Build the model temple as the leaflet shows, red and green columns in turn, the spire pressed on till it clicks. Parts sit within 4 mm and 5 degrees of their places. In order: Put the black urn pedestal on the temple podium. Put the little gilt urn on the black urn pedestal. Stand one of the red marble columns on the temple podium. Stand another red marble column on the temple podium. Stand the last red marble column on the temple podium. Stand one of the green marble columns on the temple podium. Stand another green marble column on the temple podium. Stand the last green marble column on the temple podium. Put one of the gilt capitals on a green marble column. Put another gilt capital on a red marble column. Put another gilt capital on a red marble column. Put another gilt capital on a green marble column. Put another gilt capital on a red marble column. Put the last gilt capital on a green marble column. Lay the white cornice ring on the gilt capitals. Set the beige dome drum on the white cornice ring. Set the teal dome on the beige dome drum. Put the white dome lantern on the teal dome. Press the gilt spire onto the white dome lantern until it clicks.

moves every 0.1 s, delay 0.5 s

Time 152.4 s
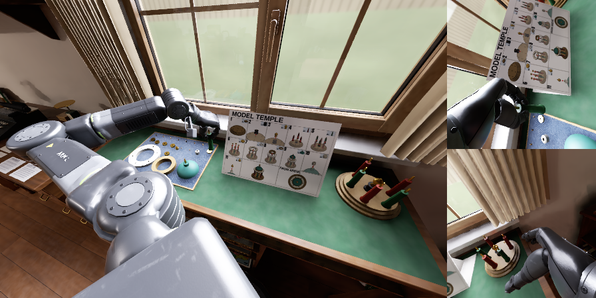C542 R650595279453560565583504556096t515488623i521606624m504606625r487607622l472604602e611574167 L481596374489595529406500465011t515468624i524444626m506442625r490457556l478459551e396553315 E554541

hold
hold
hold
L500500500
hold
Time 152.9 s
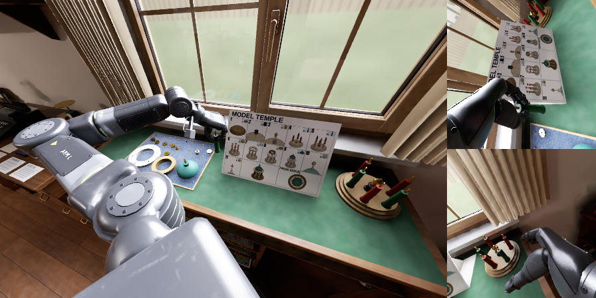C542 R650595279453560565583504556096t515488623i521606624m504606625r487607622l472604602e611574167 L487594369494595531402500481011t515468624i524444626m506442625r490457556l478459551e397552317 E554541

Lt501483495m500508497
hold
L501498500
hold
B502497500
B509487500
B518474500
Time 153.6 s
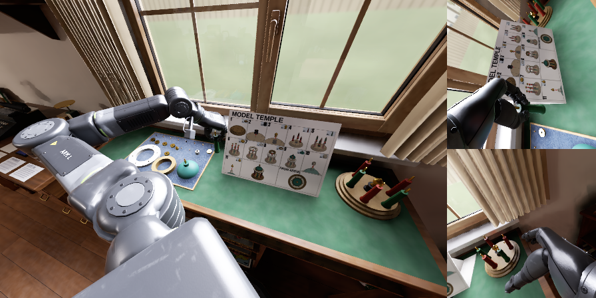C542 R650595279453560565583504556096t515488623i521606624m504606625r487607622l472604602e611574167 L487594369494595530402500480011t515468624i524444626m506441626r490457556l478459551e397552317 E554541

B525463500
B530455500
B532452500
B531455500
B526463500
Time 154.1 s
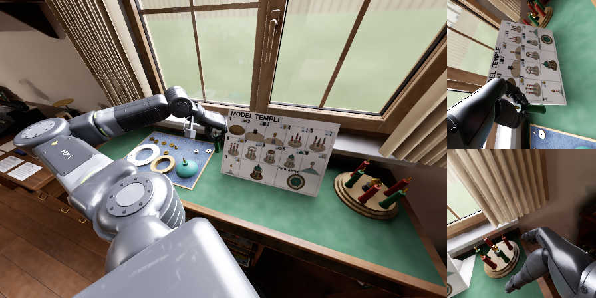C543 R651594278454560565583503556096t515488623i521606624m504606625r487607622l472604602e612574167 L488594369494595530402501480011t515468624i524444626m506441626r490457556l478459551e398552317 E554541

B518475500
B508488500
hold
hold
hold
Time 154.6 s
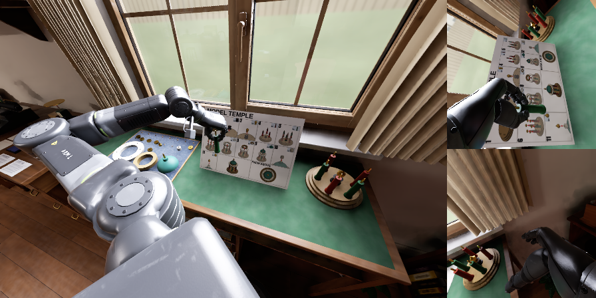C542 R650596279453559565583504556096t515488623i521606624m504606625r487607622l472604602e607574169 L487594370493595531402499480011t515468624i524444626m506441626r490457556l478459551e394552319 E554541

L503499499500501500500
hold
hold
hold
hold
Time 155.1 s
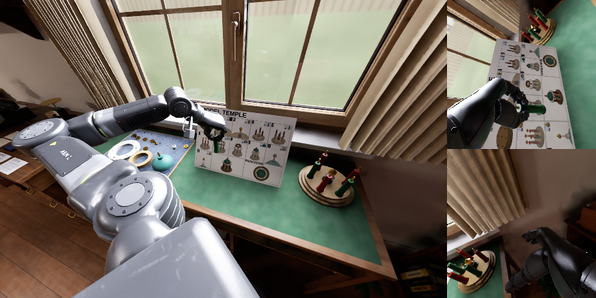C542 R650594279454560565583504556096t515488623i521606624m504606625r487607622l472604602e612574167 L487594370494595530402500480011t515468624i524444626m506441626r490457556l478459551e398552317 E554541

L512496497500502500500
L526493493500505500500
L542490489500508500500
L552488487499510501500
L557486486499511501500
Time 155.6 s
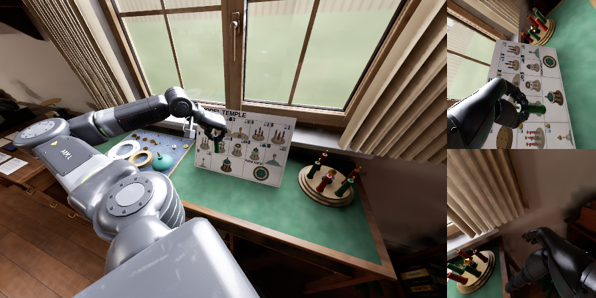C542 R650595279453560565583504556096t515488623i521606624m504606625r487607622l472604602e611574167 L487594370494595530402500481011t515468624i524444626m506441626r490457556l478459551e397552317 E554541

L557486486500512500500
L556486486500512500500
L557486485500512500500
L557486485500511500500
L557487486500511499500
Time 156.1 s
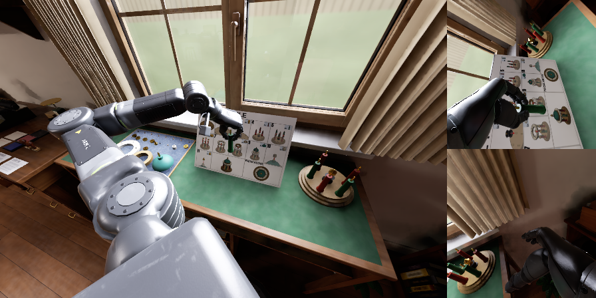C542 R650595279453560565583504556096t515488623i521606624m504606625r487607622l472604602e611574167 L505590365497595530400499493011t515468624i524444626m506441626r490457556l478459551e406552329 E554541

L557488486499511499500e557496522
L557490486499511500500e557493517
L557491486500511500500e558494513
L557492486500511499500e557497509
L557495486500512500500e559498505
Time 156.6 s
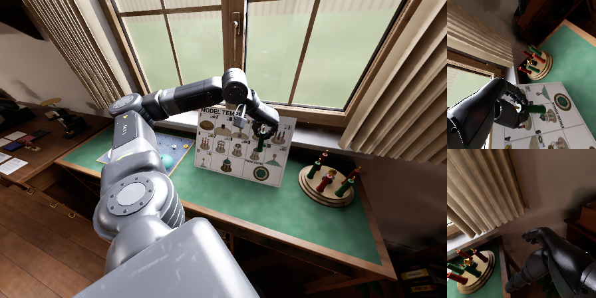C542 R650595279453560565583504556096t515488623i521606624m504606625r487607622l472604602e610574167 L534584358503595530401499513011t515468624i524444626m506441626r490457556l478459551e430552348 E554541

L557494487500512500500m500509496
L558494487500511499500
L557498487500511499500
L557500488500511499500
L555504490500511500500
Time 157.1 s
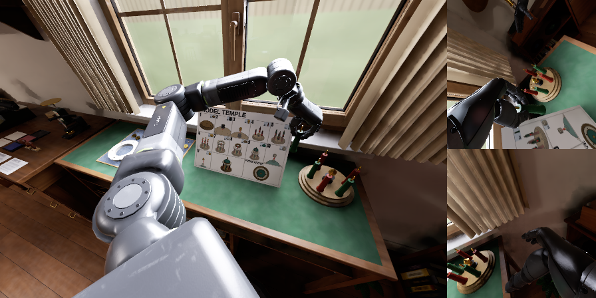C542 R650595278453560565583504556096t515488623i521606624m504606625r487607622l472604602e610573167 L563580351508596527405499532011t515468624i524444626m506441626r490457556l478459551e459550356 E554541

L548509494500509500500
L539515498500507499500
L528520502e527507486
L520523505
L513525507
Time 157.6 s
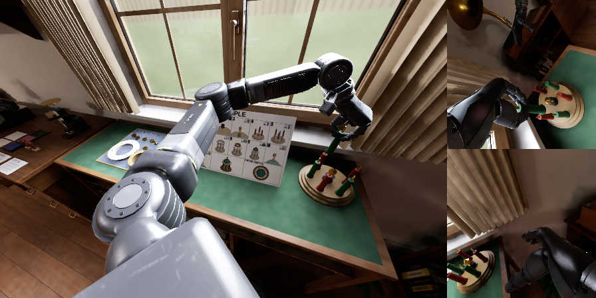C542 R650594278453560565583504556096t515488623i521606624m504606625r487607622l472604602e610573167 L593579345513596524414499551011t515468624i524444626m507441626r490457556l478459551e489549353 E554541

L508529508t503483494m499510495
L505528510
L503528510
L502528510
L502528509
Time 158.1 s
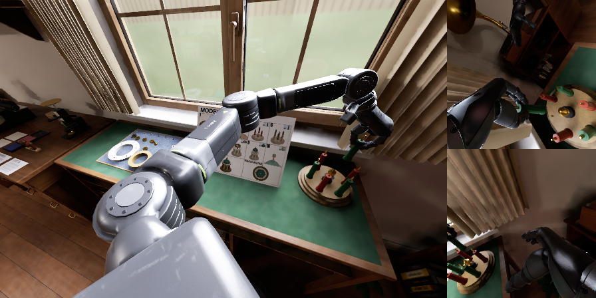C542 R650595278453560565583504556096t515488623i521606624m504606625r487607622l472604602e610574167 L611589345515596523418499558011t515468624i524444626m507441626r490457556l478459551e508553345 E554541

L502525508
L501522507
L500512505
L499504501
hold
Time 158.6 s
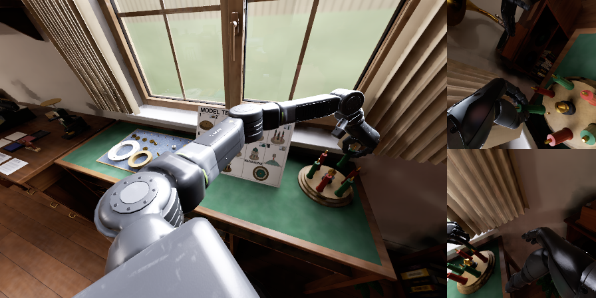C542 R650595278453560565583504556096t515488623i521606624m504606625r487607622l472604602e610574167 L613604350515596523418499558010t516468624i524444626m506442625r490457556l478459551e512560343 E554541

hold
hold
hold
L498498500
hold
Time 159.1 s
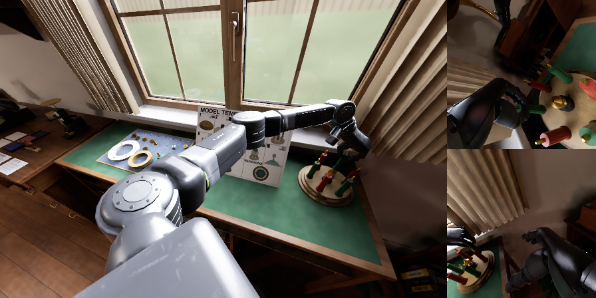C542 R650595278453560565583504556096t515488623i521606624m504606625r487607622l472604602e610574167 L614612352515596523418499558010t516468624i524444626m506442625r490457556l478459551e513565341 E554541

L497498500
hold
L498498500
hold
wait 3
Lt501483494m499509496
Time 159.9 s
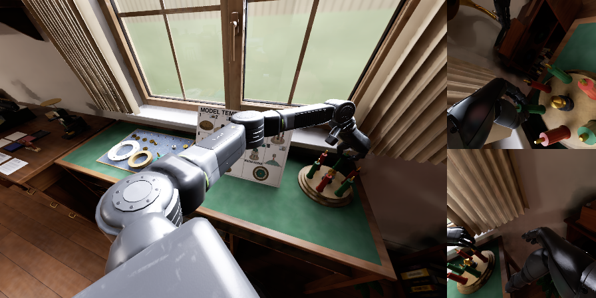C542 R650595278453560565583504556096t515488623i521606624m504606625r487607622l472604602e610574167 L614612352515596523418499558010t516468624i524444626m506442625r490457556l478459551e513565341 E554541

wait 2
L498500500
L498502501499500500500
L498505501
L498508500
L498509499
L498509500e502501499
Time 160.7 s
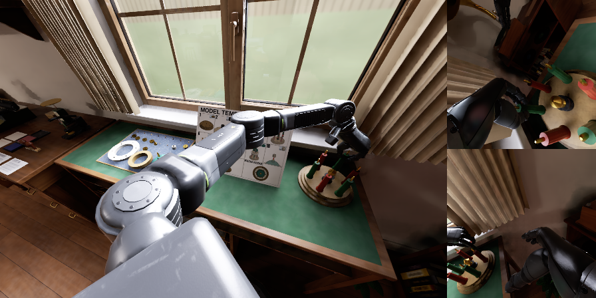C542 R650595278453560565583504556096t515488623i521606624m504606625r487607622l472604602e610574167 L614611352515596523418499557010t515468624i524444626m505442625r490457556l478459551e513565341 E554541

L499505500
hold
hold
hold
hold
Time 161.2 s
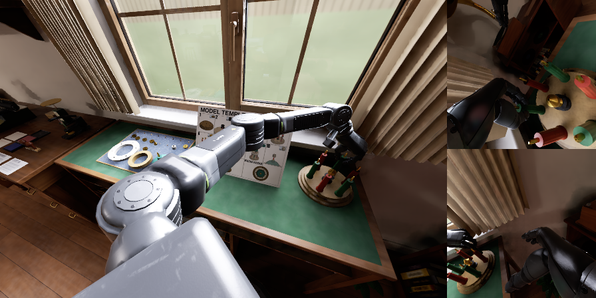C542 R650595278453560565583504556096t515488623i521606624m504606625r487607622l472604602e610574167 L614615352515596522418499558010t515468624i524444626m505442625r490457556l478459551e513567341 E554541

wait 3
Lt500492498i499504499m500505498
L499498500t501500500i500501500m500501500
Lt500501500i500499500m500499500
Lt500501500i500498500m500498500
Lt500501500i500497500m500497500
L498497500t500502500i500497500m500497500
L497488498t500508500i500489500m500491500r500502504l500501503
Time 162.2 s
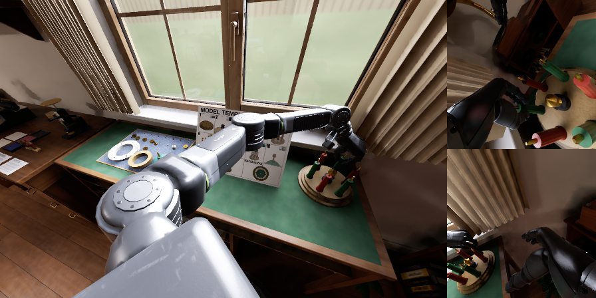C542 R650595278453560565583504556096t515488623i521606624m504606625r487607622l472604602e610574167 L614616352515596522418500558011t515468624i524444626m505441625r490457556l478459551e513567341 E554541

L493477495t500513500i499486500m500487500
L482467490t500514500i499484500m501485500r500502507l501502506
L468465489t500508500r500500504l501500504
L454470490500497500500i500494499r500500504
L446478493499494500500l500500502
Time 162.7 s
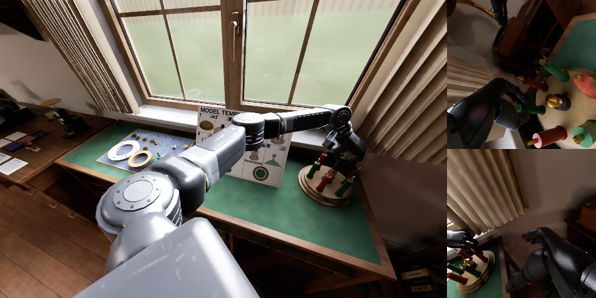C542 R650595278453560565583504556096t515488623i521606624m504606625r487607622l472604602e610574167 L614616352515596522418499557018t515471624i524440626m505438626r490457556l478459551e513566341 E554541

L442486496499492501500r500500502e444491520
L442490498499491501500r500500502e444491515
L441492499499491501500l501500501e442492511
L441492499499491500500r500501501
L441494501499491500500r500501501
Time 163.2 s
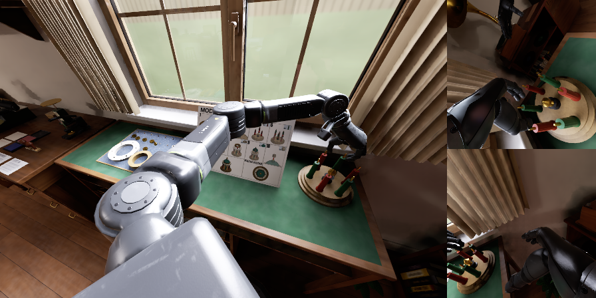C542 R650595278453560565583504556096t515488623i521606624m504606625r487607622l472604602e610574167 L600601348515596523417499555048t515485624i524422625m506422626r490459563l478460557e500561349 E554541

L442494503499491501500l500501501
L441495505499491501500
L441495506499491501500
L442495508499492501500
L443496509499492501500
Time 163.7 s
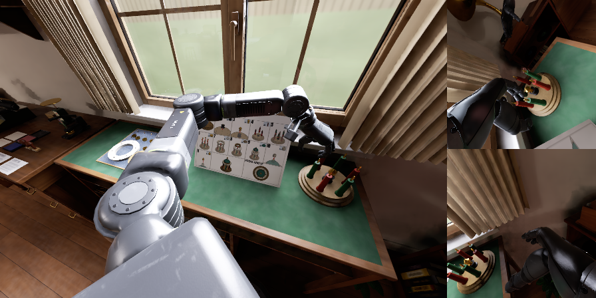C542 R650595278453560565583504556096t515488623i521606624m504606625r487607622l472604602e610574167 L571596347511596524409500542049t515485624i524422625m506421626r490459566l479460559e471557356 E554541

L443497511499491500500
L442497512499491500500
L442497514499491501500
L444498514500491501500
L444498515500491501500
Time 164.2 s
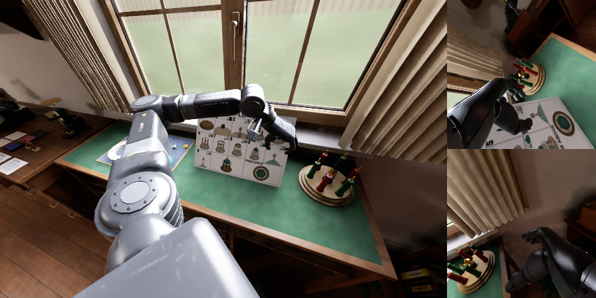C542 R650595278453560565583504556096t515488623i521606624m504606625r487607622l472604602e610574167 L541594350507597525404500528049t515485624i524422625m506421626r490460566l478461560e441555352 E554541

L444499515499491500500e460495459
L444498516499491500500e465500459
L445498516500491500500
L445499516500492501500
L445499516500491501500
